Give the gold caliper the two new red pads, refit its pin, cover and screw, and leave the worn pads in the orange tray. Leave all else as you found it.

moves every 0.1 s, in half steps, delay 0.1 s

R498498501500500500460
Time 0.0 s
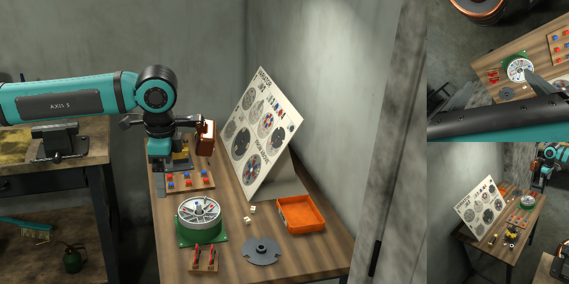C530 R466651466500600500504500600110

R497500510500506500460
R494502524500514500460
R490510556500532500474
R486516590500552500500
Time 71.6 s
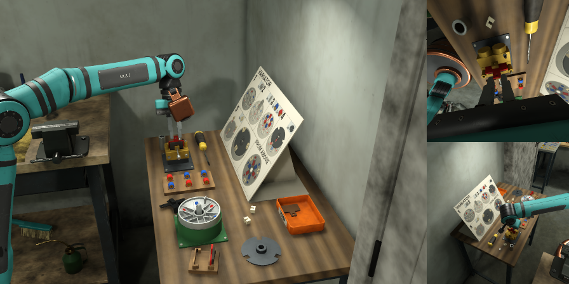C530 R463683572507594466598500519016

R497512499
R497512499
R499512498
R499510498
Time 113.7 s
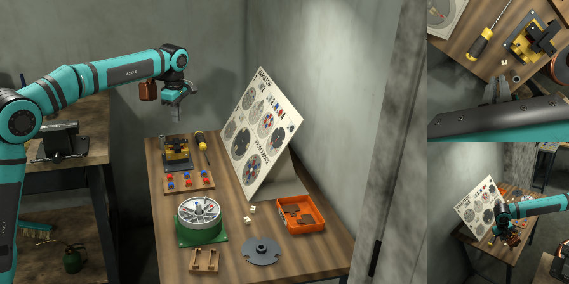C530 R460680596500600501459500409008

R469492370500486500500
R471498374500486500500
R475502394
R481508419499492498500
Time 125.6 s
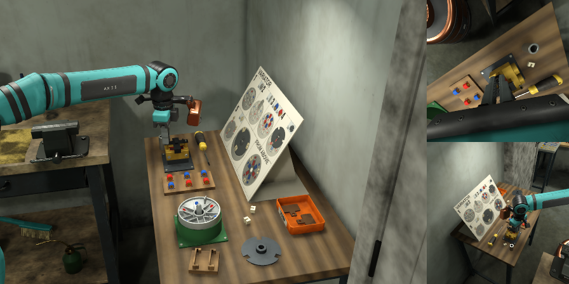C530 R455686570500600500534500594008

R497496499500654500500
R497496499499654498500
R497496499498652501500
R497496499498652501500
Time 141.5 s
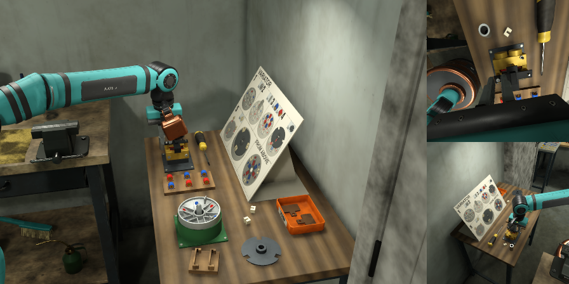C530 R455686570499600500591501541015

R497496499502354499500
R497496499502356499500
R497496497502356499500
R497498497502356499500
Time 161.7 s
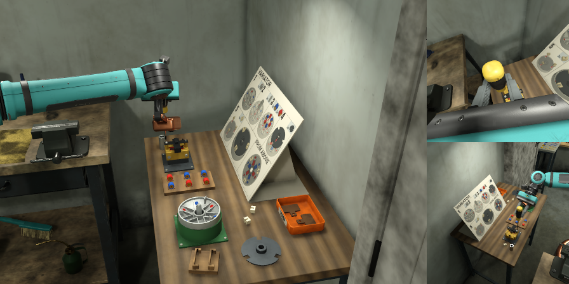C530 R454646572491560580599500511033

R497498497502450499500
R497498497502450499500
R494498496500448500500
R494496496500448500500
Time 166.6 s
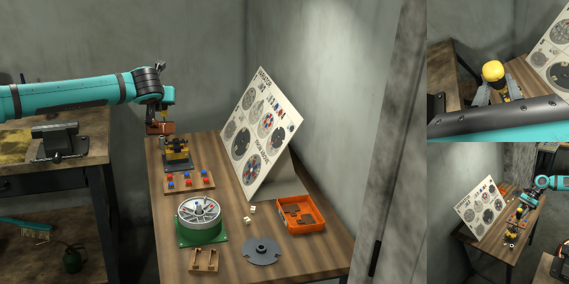C530 R455649572513560579599498485033

R500504500501530504500
R497504499501520502500
hold
hold
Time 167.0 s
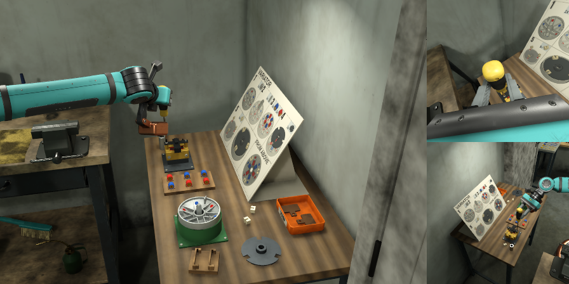C530 R455649571522559578597498475033

hold
hold
R498494501
R498480501
R498458501
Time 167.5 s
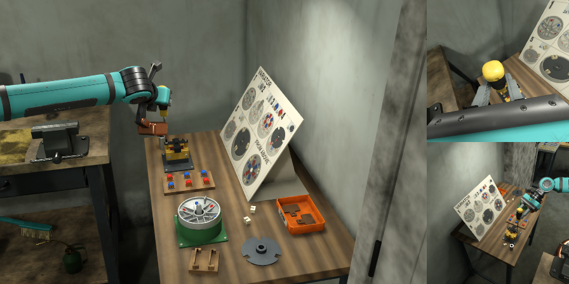C530 R455649572522560577597498474033

R500432500499504503500
R501400504494502502500
R505386507484496504500
R522452528459486510500
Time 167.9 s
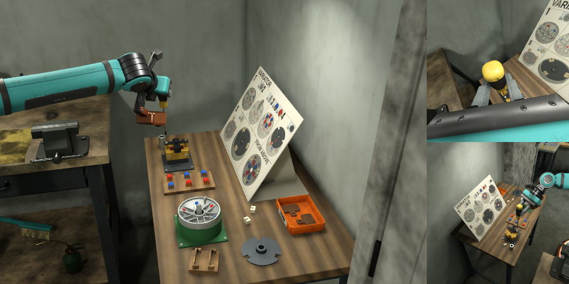C530 R455638572521563575596499473033

R538512545439478514500
R545558553424474515500
R548580554419472513500
R548586554416474512500
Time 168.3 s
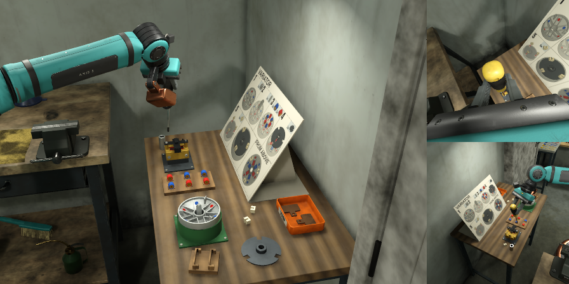C530 R461642580508586550599499486033

R549586552415472508500
R551584551413474505500
R552582550413472503500
R553582552413474498500
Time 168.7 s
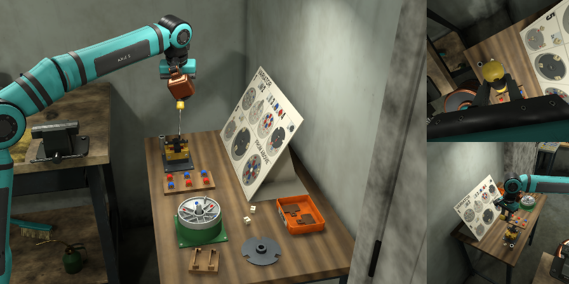C530 R470655588501600507600499500033

R555582551414474496500
R552590550418474494500
R548598545423476492500
R539608538439480492500
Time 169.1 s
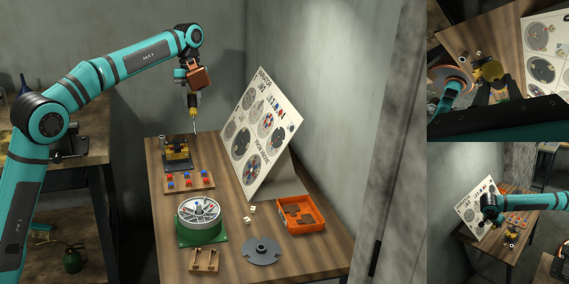C530 R478668596506593464599500514033

R528616527455486495500
R517618515473492496500
R507618506
R501602502
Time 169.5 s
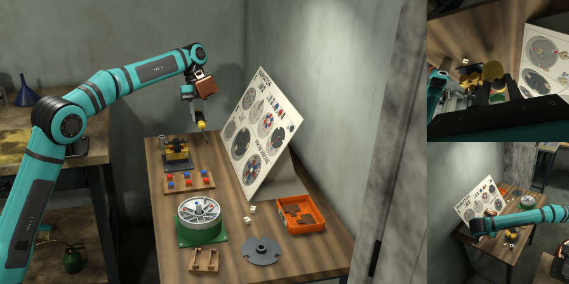C530 R482687600511583446598500520033

R497580499
R497548499
hold
hold
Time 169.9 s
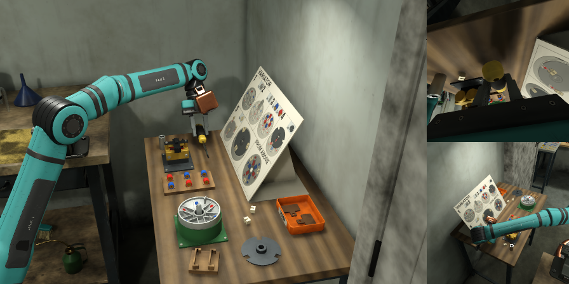C530 R482698600511583446598500521033

hold
hold
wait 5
R499508496499498498500
R499520496497498499500
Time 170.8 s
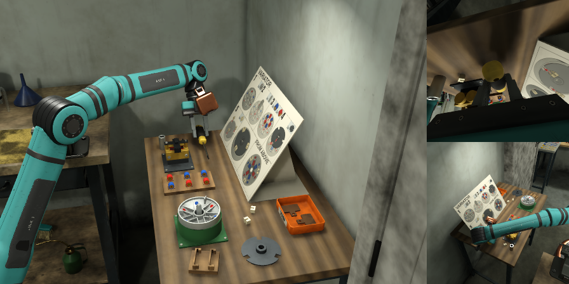C530 R482698600511583446598500521033

R499530496
R499530496
R499522496
R499512496
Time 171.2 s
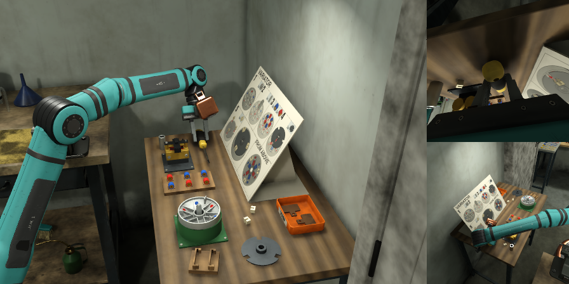C530 R482703599512583445598500521033

hold
R497500499500500500512
hold
hold
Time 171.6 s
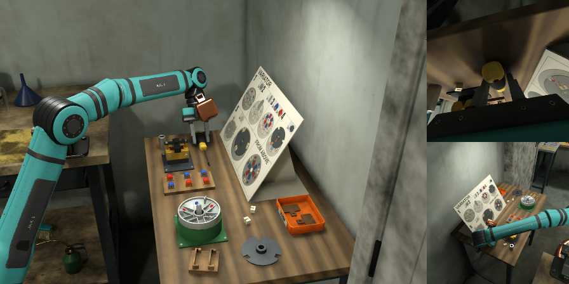C530 R482704599512583445598500521045

hold
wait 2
R499486498
R499474498
R499456498
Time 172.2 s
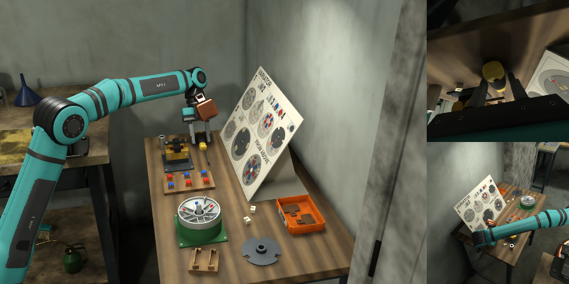C530 R482704599512583445598500521045

R497442497502500499535
R497424499
R497410497
R497398499
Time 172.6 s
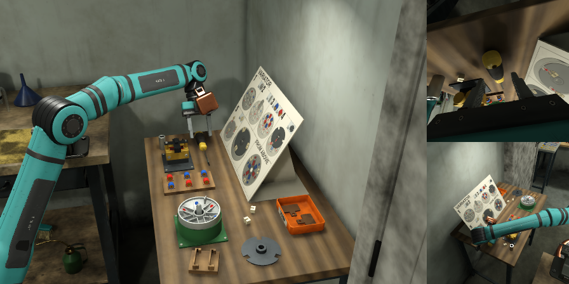C530 R482695599512583445598500521078

R497396499
R497410499
R499432498
R499460496
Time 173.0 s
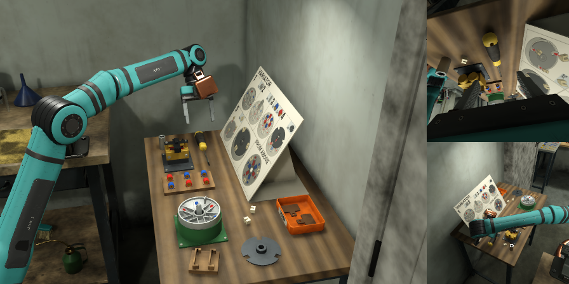C530 R482680600512583446598500522080

hold
hold
hold
hold
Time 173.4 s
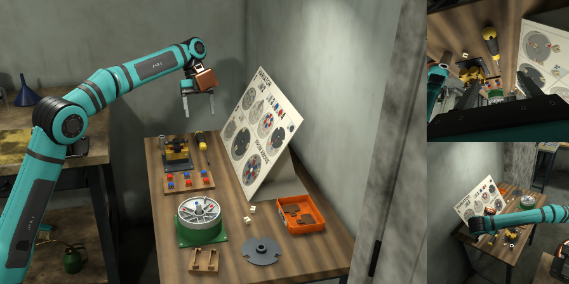C530 R482677599512583445598500521080

hold
hold
hold
hold
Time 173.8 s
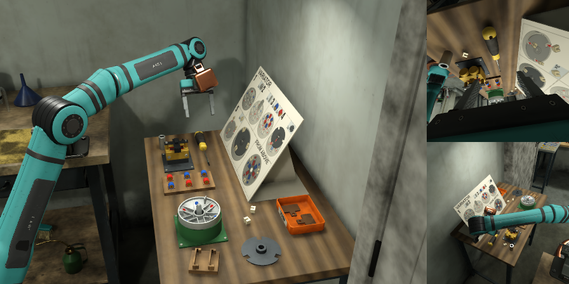C530 R482677599512583445598500521080

hold
hold
hold
hold
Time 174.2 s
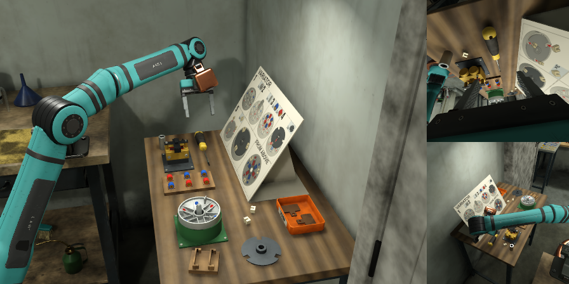C530 R482677599512583445598500521080

done
